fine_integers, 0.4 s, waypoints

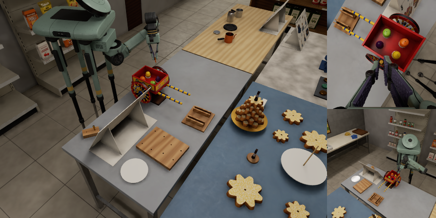R 563 -110 277, 15 -31 -94, -99 -12 -12, 10. Base. Camera 855 -1457 1140, -12 70 -70, 99 17 0
56302,-10954,27657,22099,-19876,4859,1015,0,0,0

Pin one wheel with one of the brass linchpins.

60373,-5173,21657,16235,-22132,3933,0,5,-12,-1
